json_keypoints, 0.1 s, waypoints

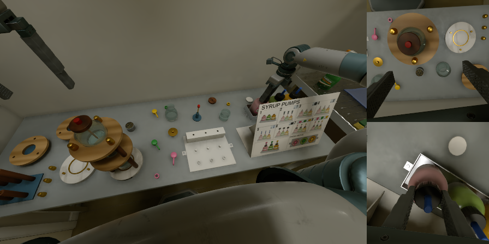R 532 -630 941, 0 0 -100, 32 -95 0, 47. L 454 257 1281, 0 0 -100, 0 100 0, 128. Base. Head -15 55. Camera 124 -20 1490, 55 -15 -82, -26 -97 0
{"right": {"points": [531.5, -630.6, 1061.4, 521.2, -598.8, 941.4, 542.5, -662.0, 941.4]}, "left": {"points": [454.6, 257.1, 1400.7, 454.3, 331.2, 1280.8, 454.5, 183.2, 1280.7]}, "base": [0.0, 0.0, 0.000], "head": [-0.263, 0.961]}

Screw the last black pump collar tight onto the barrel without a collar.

{"right": {"points": [531.6, -630.3, 1061.4, 551.1, -607.0, 941.4, 512.6, -653.8, 941.3]}, "left": {"points": [454.6, 257.9, 1400.5, 454.4, 331.9, 1280.5, 454.6, 183.9, 1280.5]}, "base": [0.0, -0.2, 0.000], "head": [-0.278, 0.957]}
